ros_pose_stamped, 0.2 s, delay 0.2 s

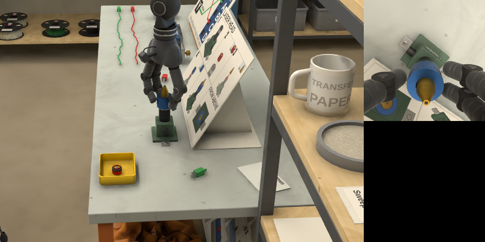R 732 -410 117, 0 0 -100, -41 91 0, 45, tips 0 -34 177, 15 33 178, -15 33 178. Camera 348 -1838 849, 26 84 -48, 96 -28 2
pose: {position: {x: 0.7318, y: -0.4097, z: 0.1171}, orientation: {x: 0.210, y: -0.978, z: 0.000, w: 0.001}}
gripper: {position: 0.0446}
thumb: {thumb_x: 0.0000, thumb_y: -0.0342, thumb_z: 0.1765}
index: {index_x: 0.0152, index_y: 0.0326, index_z: 0.1784}
middle: {middle_x: -0.0152, middle_y: 0.0332, middle_z: 0.1784}

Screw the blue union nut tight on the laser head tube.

pose: {position: {x: 0.7332, y: -0.4082, z: 0.1174}, orientation: {x: 0.550, y: -0.835, z: 0.001, w: -0.001}}
thumb: {thumb_x: 0.0000, thumb_y: -0.0337, thumb_z: 0.1765}
index: {index_x: 0.0152, index_y: 0.0318, index_z: 0.1783}
middle: {middle_x: -0.0152, middle_y: 0.0327, middle_z: 0.1783}
